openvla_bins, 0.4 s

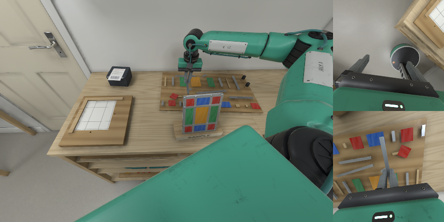R 113 -165 694, 0 62 79, -100 -1 1, 9. L -509 147 232, 0 62 79, 88 -37 29, 110. Base. Head -28 52. Camera 548, 0 -62 -79

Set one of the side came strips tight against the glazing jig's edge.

54 146 114 128 128 127 1 128 128 128 128 128 128 255 128 128 128 128 128
